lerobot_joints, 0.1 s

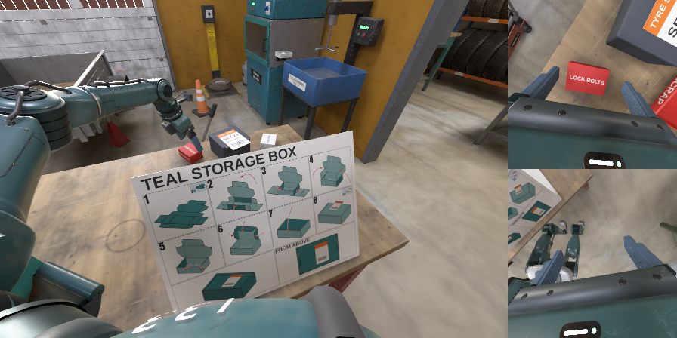R joints 125 63 -87 114 -60 114 -137, 337 -277 331, -1 -1 -100, 25 -97 0, 103. L joints 94 48 -111 51 111 -64 -26, 614 437 68, 23 -12 -97, -42 -91 1, 108. Torso joints 426. Base. Head 18 42. Camera 109 26 481, 71 23 -67, 31 -95 0
{"right_j1.pos": 124.9, "right_j2.pos": 63.2, "right_j3.pos": -87.3, "right_j4.pos": 114.4, "right_j5.pos": -59.8, "right_j6.pos": 113.7, "right_j7.pos": -136.8, "right_grip.pos": 94, "left_j1.pos": 93.8, "left_j2.pos": 48.0, "left_j3.pos": -111.1, "left_j4.pos": 50.9, "left_j5.pos": 111.0, "left_j6.pos": -64.0, "left_j7.pos": -26.4, "left_grip.pos": 98, "t1.pos": 426.4, "forward.pos": 0.0, "left.pos": 0.0, "turn_left.pos": 0.0, "pan.pos": 18.0, "tilt.pos": 41.9}

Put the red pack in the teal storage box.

{"right_j1.pos": 124.9, "right_j2.pos": 63.2, "right_j3.pos": -87.3, "right_j4.pos": 114.4, "right_j5.pos": -59.8, "right_j6.pos": 113.7, "right_j7.pos": -136.8, "right_grip.pos": 94, "left_j1.pos": 93.6, "left_j2.pos": 48.1, "left_j3.pos": -111.1, "left_j4.pos": 50.8, "left_j5.pos": 111.1, "left_j6.pos": -63.9, "left_j7.pos": -26.4, "left_grip.pos": 98, "t1.pos": 426.4, "forward.pos": 0.0, "left.pos": 0.0, "turn_left.pos": 0.0, "pan.pos": 18.0, "tilt.pos": 41.9}
